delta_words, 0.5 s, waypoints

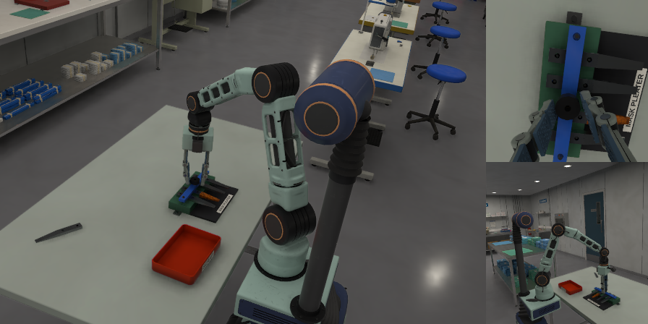R -57 896 1372, 0 100 0, 100 0 5, 39. Base. Camera 1828, 6 51 86, 99 -12 0

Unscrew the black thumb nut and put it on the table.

R up 1 cw 50 open 1 B500500500
